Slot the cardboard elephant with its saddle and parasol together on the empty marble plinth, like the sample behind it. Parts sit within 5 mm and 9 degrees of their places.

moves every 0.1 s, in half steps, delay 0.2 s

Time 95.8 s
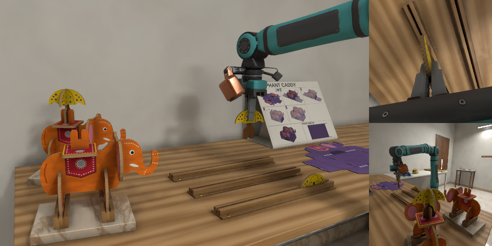C512 R555546490501600500528500404006

R390448403499550502500
R388452402499550502500
R387454402499552502500
R387456402499552502500
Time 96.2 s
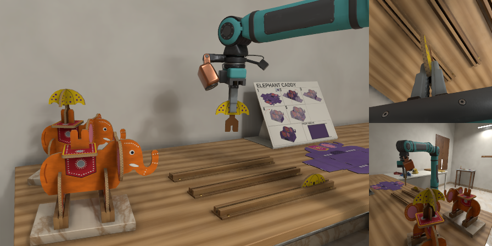C512 R538537476500600500501500400006

R387456402499552502500
R388458402499550502500
R389460401500550500500
R389460401499550502500
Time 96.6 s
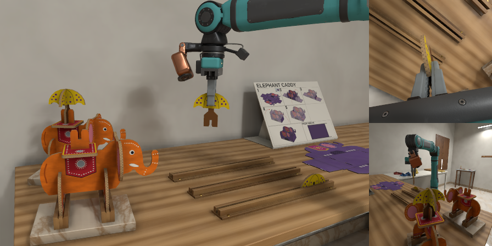C512 R520530461500600500474500403006

R387462400500550500500
R387464402499552502500
R387464402499552502500
R388466402497552501500
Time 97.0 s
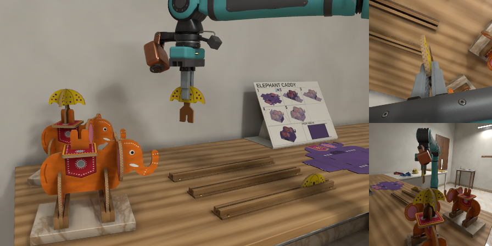C512 R503525447500600501450501414006

R389464401497550501500
R389466401497550501500
R389468401500550500500
R387470400500550500500
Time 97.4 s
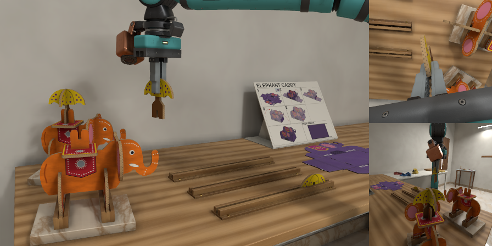C512 R485520432500600500428500431006

R387472400500550500500
R390476403499546502500
R398480410499540502500
R411488421499530502500
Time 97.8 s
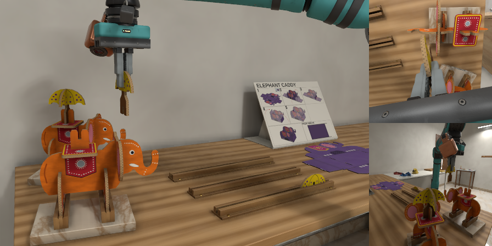C512 R467515417500600500412501452006

R428496434499520502500
R445508451500512500500
R465518466
R481522481
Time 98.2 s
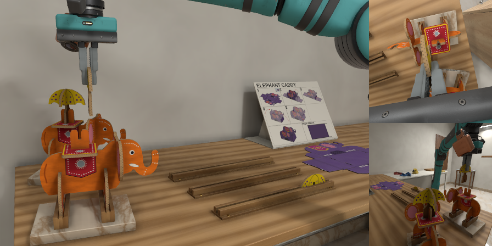C512 R453514405500600501406500467006

R493522491
R499516497
R503508499
hold
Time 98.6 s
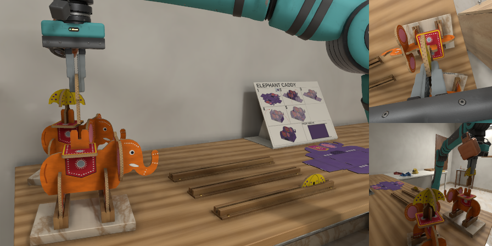C512 R449518401500600501405500469006

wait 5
R504496501
hold
hold
R506504502
R506514502498500499500
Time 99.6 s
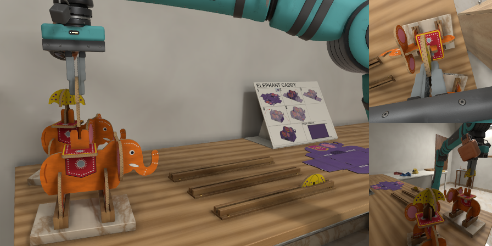C512 R449519402500600501405500469006

R504524501
R504530501
R502532501
R504534499
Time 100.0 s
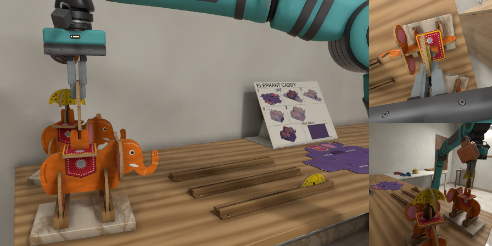C512 R450521402500600500405500469006

R503536499
R503534499
R503532499
R502524501
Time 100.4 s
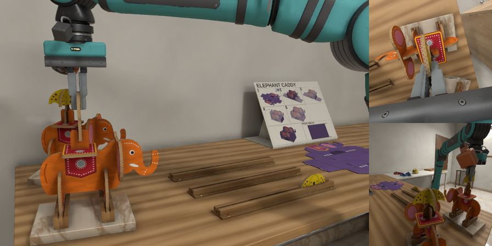C512 R450527402501600500405500469006

R504516499
hold
hold
hold
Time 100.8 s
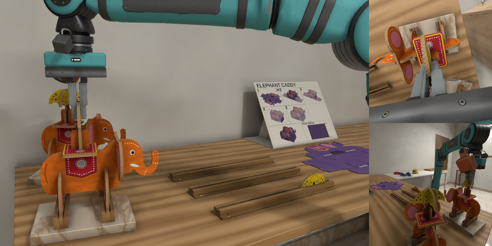C512 R449531402501600500405500469006

R502500501500500500539
hold
hold
R504496499
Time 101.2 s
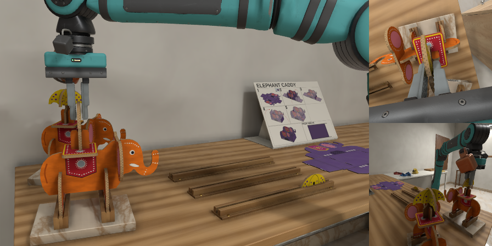C512 R449531402500600500405500469022

R504492499
R504484499
R504470499
R504444499
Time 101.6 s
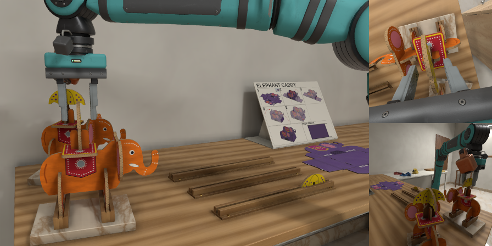C512 R450531402500600500405500469045

R508420501500498500500
R521410506500496500500
R538414512500490500500
R567432522500482500500
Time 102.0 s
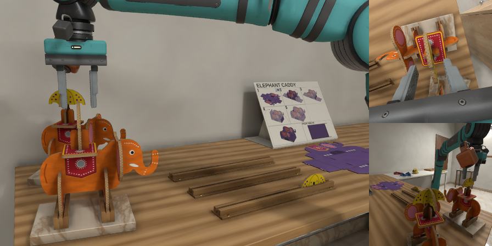C512 R450523402500600500405500468045

R592450529500474500500
R619474536500464500500
R636494541500458500500
R646514544500452500500
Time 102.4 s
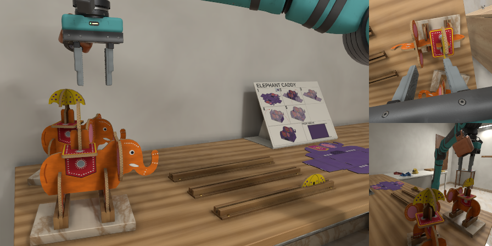C512 R459513405500600500409500459045

R650526545499450502500
R648536545500448500500
R648542545502448501500
R646548544502448501500
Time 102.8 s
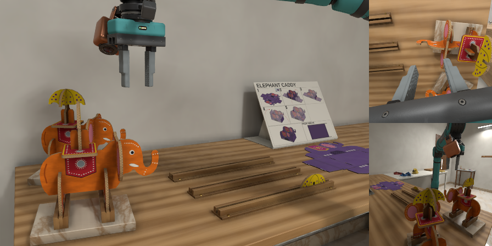C512 R481516412500600499421500438045

R646552544502448501500
R645554546500448500500
R643556545500448500500
R641558544500450500500
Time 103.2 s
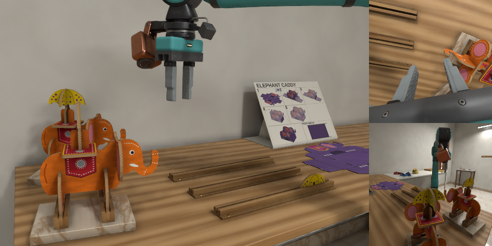C512 R503523419500600500442500419045

R642558543500450500500
R640560542500450500500
R640562542500448500500
R640564542502448501500
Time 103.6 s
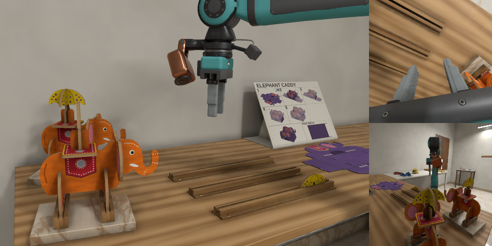C512 R524533425500600499466499406045

R638566541503448499500
R638568541503448499500
R636570542501448498500
R634572542500448500500
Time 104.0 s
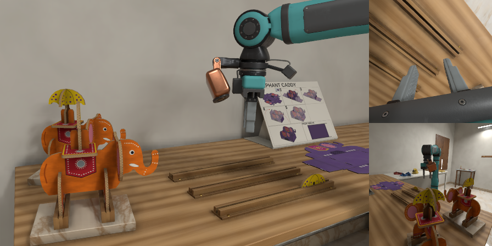C512 R546543432499600500493500400045

R634574542500448500500
R633576539502448501500
R629580538503450499500
R621584537503456499500
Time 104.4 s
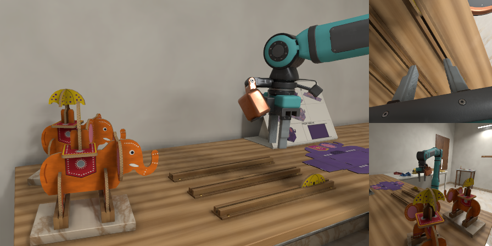C512 R566554438499600499520499402045

R609588533501464498500
R586586527501474498500
R563580519501484498500
R536568511
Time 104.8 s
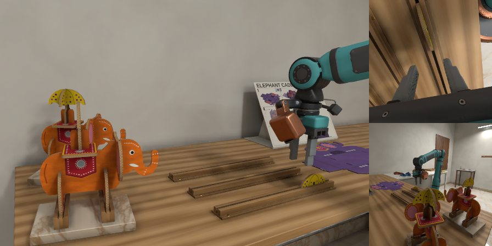C512 R584567444499600499542500409045

R519558505
R508542501
R502528501
R501516498
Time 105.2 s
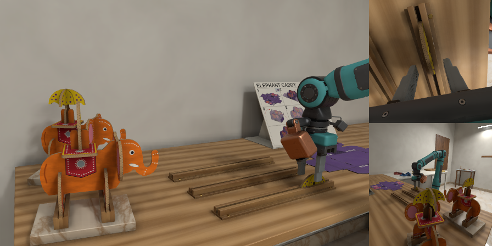C512 R591579446500600500547500412045

hold
hold
hold
hold
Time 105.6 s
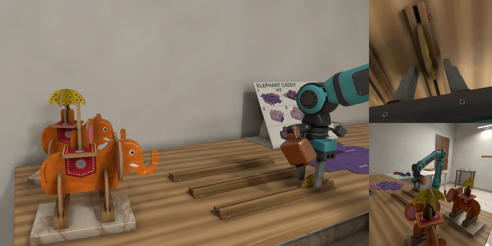C512 R591582446500600500547500412045

hold
hold
R499498497
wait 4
R500498500500498500460
R500498500500498500460
R501498498500500500460
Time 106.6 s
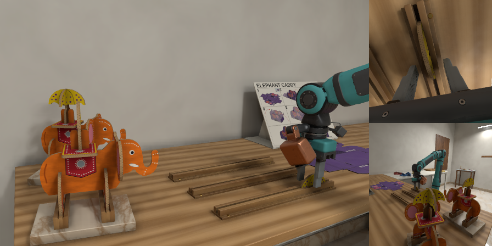C512 R590582446500600500547500412045

R501498498500500500477
hold
hold
R503492499
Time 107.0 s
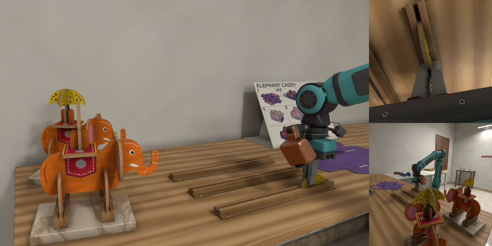C512 R590582446500600500547500412005

R503482499
R501462498
R499438497
R487416495
R470402489
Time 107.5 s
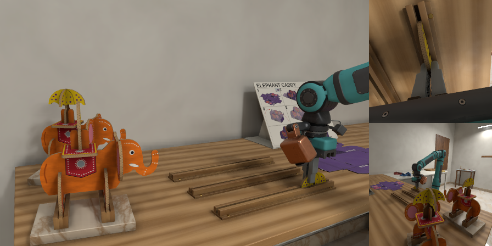C512 R590580446500600500548500412005

R445398480500502500500
R420400473500504500500
R398406465
R385412461499504502500
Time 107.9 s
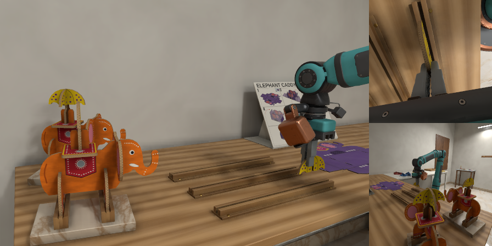C512 R587566445500600500547500412005

R375420457499504502500
R371426456499506502500
R368432455499506502500
R365436456499506502500
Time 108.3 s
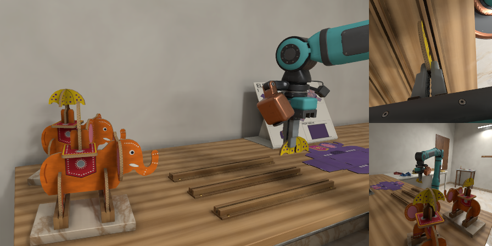C512 R570553440500600500545500411005

R363438455
R363442455499504502500
R362442452499506502500
R362444452
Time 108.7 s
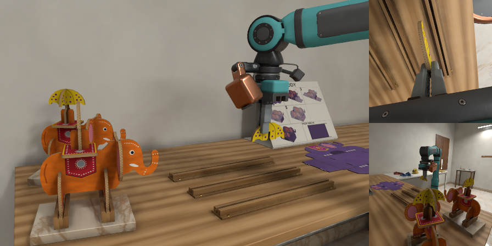C512 R550542433500600500543500410005

R362446452499506502500
R361448454
R361448454500506500500
R361448454
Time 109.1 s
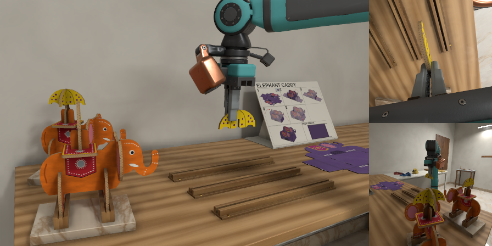C512 R529534426500600500540500408005

R361450454500506500500
R364450453
R363452455499506502500
R363452455
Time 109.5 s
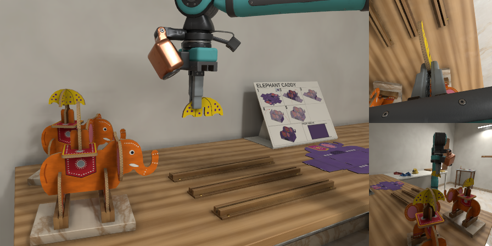C512 R507526420500600501538500407005

R361452454499506502500
R361454454
R361456454499506502500
R361458454
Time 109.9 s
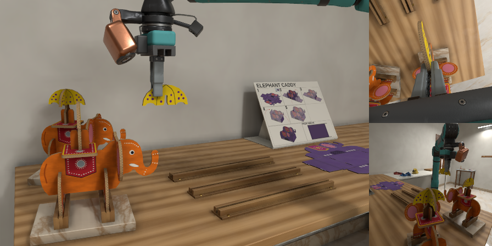C512 R485519413500600500535500406005

R367462456499504502500
R377468458500504500500
R394478464
R413488471
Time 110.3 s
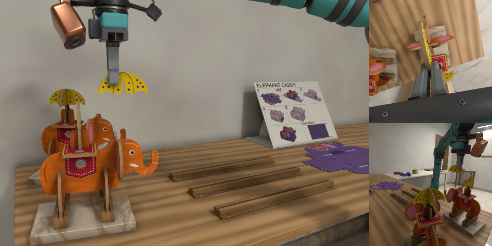C512 R464513406500600500533500406005

R435502479
R458514487
R477522492
R491522495
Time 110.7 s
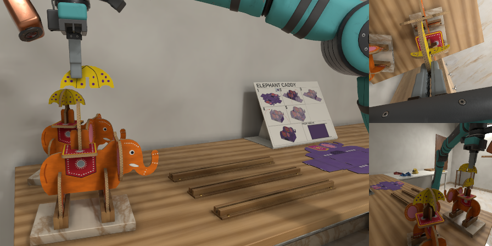C512 R448510401500600500531500405005

R499516497
R501508498499500502500
hold
hold
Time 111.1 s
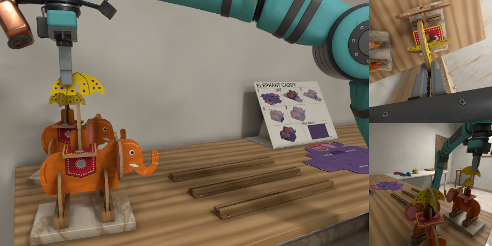C512 R445514400500600500531500405005

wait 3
R504496501
R506496502
hold
hold
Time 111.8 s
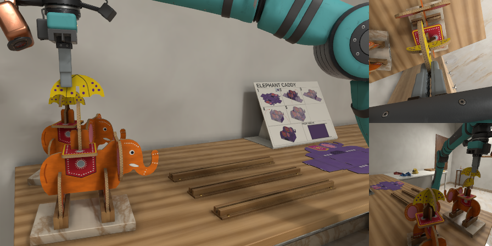C512 R445515400500600500531500405005

R504496499
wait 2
R501498498
R499502497
R499506497
R501510498
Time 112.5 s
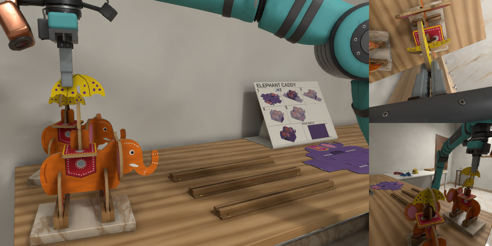C512 R445515400500600500531500405005

R503516499
R504520499500500500500
R504526501
R504530501
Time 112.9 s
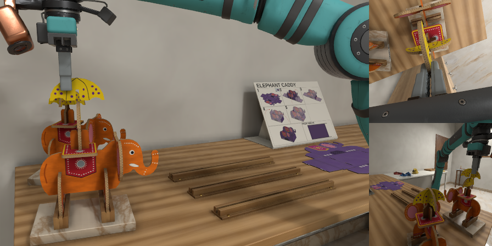C512 R445517400500600500531500405005

R502532501
R503532499
R503532499
R503530499
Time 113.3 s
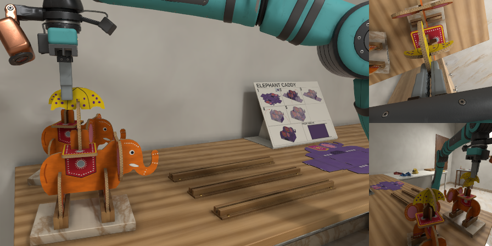C512 R445522400500600500531500405005

R503526499
R503522499
hold
hold
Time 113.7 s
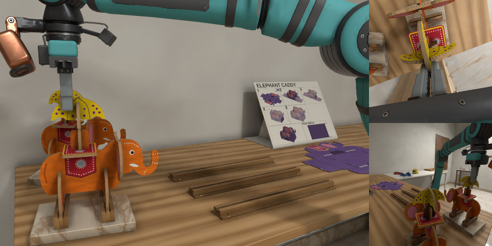C512 R444527400500600500531500405005

R502500501
hold
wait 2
R504498499500500500539
hold
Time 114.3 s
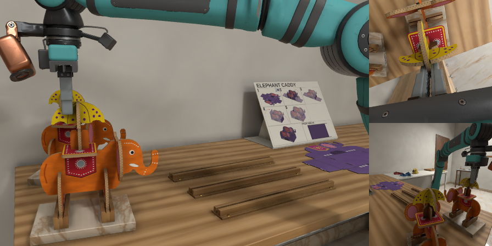C512 R444528400500600500531500405005

hold
hold
R503494499
R503486499
